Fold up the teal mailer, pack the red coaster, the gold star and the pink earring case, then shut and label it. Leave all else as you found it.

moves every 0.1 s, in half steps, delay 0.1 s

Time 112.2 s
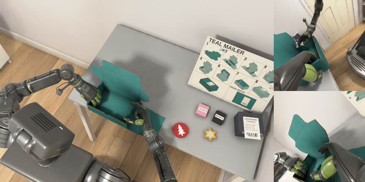C561 R495816394410505542542490590070t518505624i523589626m507590625r491540565l479539558e541798281 L442826412504600497411505546015t516460622i521429625m504429624r487429621l472427610e352795404

L507436504502500502500t500493497i500505500
L506422508t500492496
L505426513t501492496m500501500
L499452539t501492497
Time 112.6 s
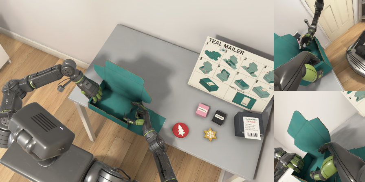C561 R495816394410505542542490590071t519504624i523589626m507590625r491540565l479539558e542798281 L444815413500600500411500546009t516458621i521435625m503433624r487431621l472428610e356790408

L496480563
L496496546t499512503i500498500m500499500l501501500
Lt499519505m500499501
Lt499519505i500497501m500498501
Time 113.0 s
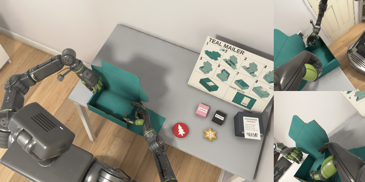C561 R495816394410505542542490590070t518505624i523589626m507590625r491540565l479539558e541798281 L444809422500600499411501546004t516453619i521435625m504434624r487431621l472428610e360786411

Lt499512503l500500499
Lt500507501
hold
L498500500t500502500
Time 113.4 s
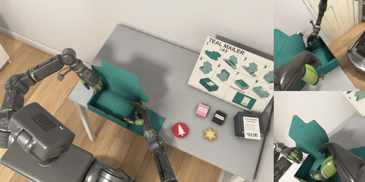C561 R495816394410505542542490590069t518505624i523589626m507590625r491540565l479539558e541798281 L444809422500600500411500546026t515472624i521432625m504432625r487431621l473429609e360786411

hold
hold
L496498499
hold
L498498500
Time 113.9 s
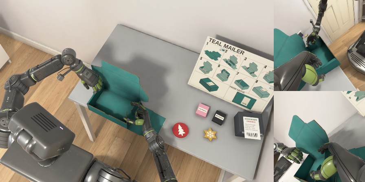C561 R495816394410505542542490590069t518505624i523589626m507590625r491540565l479539558e541798281 L444809422500600500411500546028t515474624i521432626m503432625r487431621l473429609e359786411

L497504493
L492516482
L490524479
L492524488
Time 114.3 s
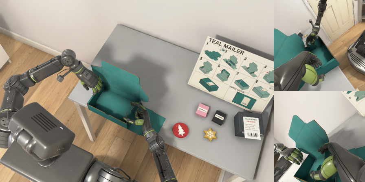C561 R495816394410505542542490590069t518505624i523589626m507590625r491540565l479539558e541798281 L443811421500600500411500546028t515474624i521432626m503432625r487431621l473429609e358787410

L497520497
L496524499
L496526499m501498502
hold
